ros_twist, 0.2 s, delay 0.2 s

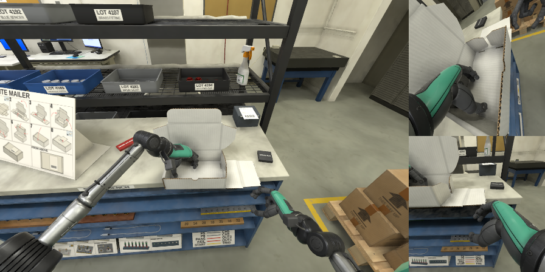R 370 -236 165, 39 56 -73, 91 -37 20, 37, tips 15 22 124, 24 74 125, 6 74 125, -10 40 66, -21 39 59. L 514 2 217, 1 0 -100, -48 88 0, 65, tips 15 -6 124, 23 -86 125, 6 -87 124, -10 -40 65, -21 -39 58. Base. Head -8 36. Camera 107 -12 709, 77 -11 -63, -14 -99 1

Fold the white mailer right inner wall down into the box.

right_twist: {linear: {x: 0.069, y: -0.014, z: 0.017}, angular: {x: 0.00, y: 0.00, z: 0.00}}
right_gripper: {position: 0.041}
right_thumb: {thumb_x: 0.000, thumb_y: 0.000, thumb_z: 0.000}
right_index: {index_x: 0.000, index_y: 0.000, index_z: 0.000}
right_middle: {middle_x: 0.000, middle_y: 0.000, middle_z: 0.000}
right_ring: {ring_x: 0.000, ring_y: 0.000, ring_z: 0.000}
right_little: {little_x: 0.000, little_y: 0.000, little_z: 0.000}
left_twist: {linear: {x: 0.000, y: 0.000, z: 0.000}, angular: {x: 0.00, y: 0.00, z: 0.00}}
left_gripper: {position: 0.067}
left_thumb: {thumb_x: 0.000, thumb_y: 0.000, thumb_z: 0.000}
left_index: {index_x: 0.000, index_y: 0.000, index_z: 0.000}
left_middle: {middle_x: 0.000, middle_y: 0.000, middle_z: 0.000}
left_ring: {ring_x: 0.000, ring_y: 0.000, ring_z: 0.000}
left_little: {little_x: 0.000, little_y: 0.000, little_z: 0.000}
cmd_vel: {linear: {x: 0.000, y: 0.000}, angular: {z: 0.00}}
head: {pan: 0.00, tilt: 0.00}
